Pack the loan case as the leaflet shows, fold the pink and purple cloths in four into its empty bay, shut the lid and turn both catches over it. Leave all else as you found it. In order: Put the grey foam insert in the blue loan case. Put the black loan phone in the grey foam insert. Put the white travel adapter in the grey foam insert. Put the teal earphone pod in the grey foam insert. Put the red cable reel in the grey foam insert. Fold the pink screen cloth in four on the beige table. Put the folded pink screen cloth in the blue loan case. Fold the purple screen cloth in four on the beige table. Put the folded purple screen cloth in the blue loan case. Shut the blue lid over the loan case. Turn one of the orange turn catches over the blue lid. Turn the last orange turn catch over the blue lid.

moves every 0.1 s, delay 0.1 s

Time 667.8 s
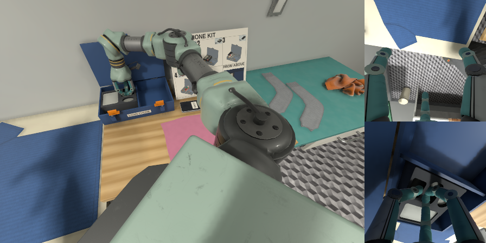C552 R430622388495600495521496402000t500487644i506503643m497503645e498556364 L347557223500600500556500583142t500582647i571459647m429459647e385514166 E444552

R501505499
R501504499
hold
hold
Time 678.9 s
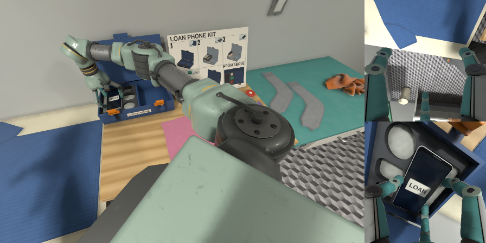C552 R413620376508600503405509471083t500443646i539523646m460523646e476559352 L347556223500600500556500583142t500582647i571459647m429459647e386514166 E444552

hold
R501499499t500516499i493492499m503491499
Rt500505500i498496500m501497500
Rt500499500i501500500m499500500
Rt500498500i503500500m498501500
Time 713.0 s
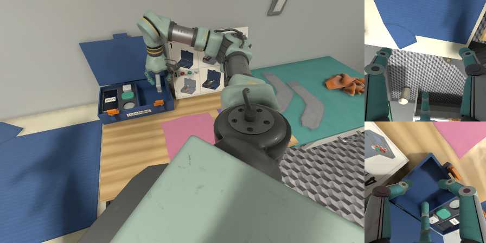C552 R477606383500600500417500444060t500462647i533519646m467519646e542558367 L346556223500600500556500583142t500582647i571459647m429459647e385514166 E444552

R571499501499510500500
R571499502499510499500
R570498503500510499500
R570498504500510500500
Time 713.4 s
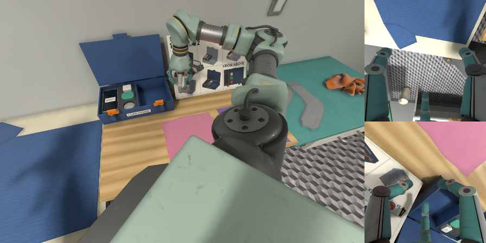C552 R501606384500600500411500454060t500462647i533519646m467519646e564553360 L346556223500600500556500583142t500582647i571459647m429459647e385514166 E444552

R570498505500510500500
R570499506500510500500
R570499507500510500500
R570499508500510500500
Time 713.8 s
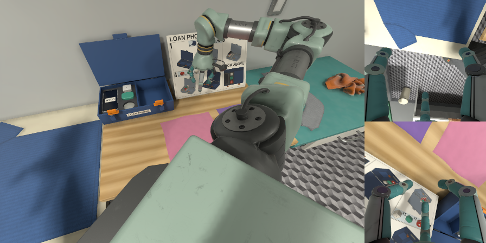C552 R524606387500600500406500465060t500462647i533519646m467519646e582544350 L346556223500600500556500583142t500582647i571459647m429459647e385514166 E444552

R570498509500510500500
R569498511500510500500
R569498512500510500500e521492475
R569498512500510499500
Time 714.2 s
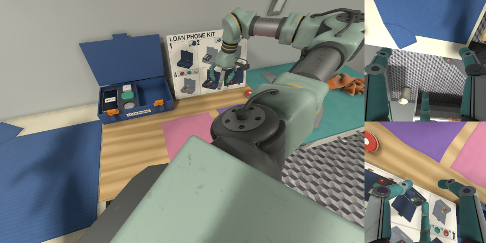C552 R548606390500600500403500477060t500462647i533519646m467519646e593537339 L346556223500600500556500583142t500582647i571459647m429459647e384514167 E444552

R569499513500510499500
R568499514500510499500
R568499514501510500500
R567502514501510500500
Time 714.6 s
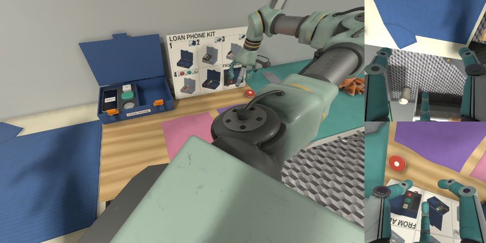C552 R571606395500600499401500488060t500462647i533519646m467519646e598535332 L346556223500600500556500583142t500582647i571459647m429459647e384514167 E444552

R564509513501510500500
R550524511500508499500e498516507
R533537507500505499500
R516541503
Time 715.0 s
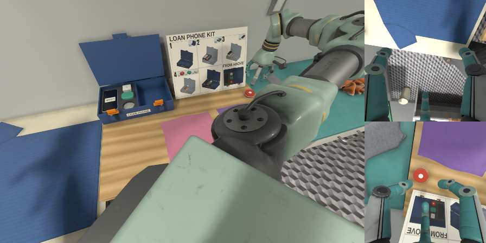C552 R591611400499600499400499499060t500462647i533519646m467519646e599536331 L346556223500600500556500583142t500582647i571459647m429459647e384514167 E444552

R506537500
R502523499
hold
hold
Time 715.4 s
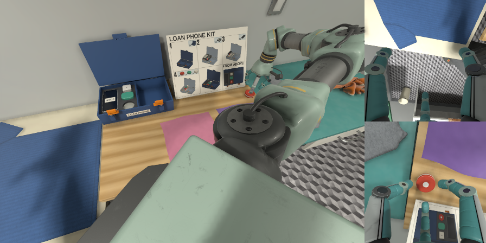C552 R593623401500600499400500500060t500462647i533519646m467519646e598543333 L346556223500600500556500583142t500582647i571459647m429459647e384514167 E444552

hold
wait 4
R500498498
hold
R500498498
